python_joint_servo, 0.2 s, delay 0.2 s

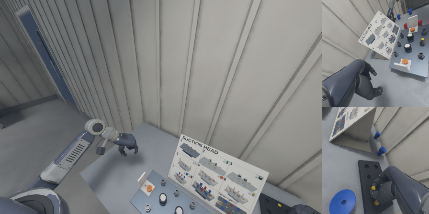R joints 81 51 -64 40 85 -71 -90, 406 -553 34, 0 0 -100, 83 56 0, 1, tips 15 33 124, 16 55 125, 7 44 72, -10 40 64, -21 39 58. L joints 78 56 -72 102 84 -85 -44, 423 272 242, 0 0 -100, -50 87 0, 22, tips 15 -21 124, 15 -73 125, 6 -43 74, -10 -40 66, -21 -39 60. Torso joints 733. Base. Camera 120 22 765, 82 21 -54, 25 -97 0
right.servo_j([1.413, 0.888, -1.118, 0.705, 1.482, -1.239, -1.569])
right.gripper.move(0.001)
right.move_thumb(0.015, 0.033, 0.124)
right.move_index(0.016, 0.055, 0.125)
right.move_middle(0.007, 0.044, 0.072)
right.move_ring(-0.010, 0.040, 0.064)
right.move_little(-0.021, 0.039, 0.058)
left.servo_j([1.366, 0.974, -1.259, 1.788, 1.472, -1.485, -0.764])
left.gripper.move(0.022)
left.move_thumb(0.015, -0.021, 0.124)
left.move_index(0.015, -0.073, 0.125)
left.move_middle(0.006, -0.043, 0.074)
left.move_ring(-0.010, -0.040, 0.066)
left.move_little(-0.021, -0.039, 0.060)
torso.move(0.733)
base.move(0.000, 0.000, 0.000)

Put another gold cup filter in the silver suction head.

right.servo_j([1.458, 0.984, -1.144, 0.844, 1.517, -1.384, -1.506])
right.gripper.move(0.000)
right.move_thumb(0.016, 0.045, 0.121)
right.move_index(0.018, 0.044, 0.121)
right.move_middle(0.007, 0.044, 0.068)
right.move_ring(-0.010, 0.040, 0.060)
right.move_little(-0.021, 0.040, 0.054)
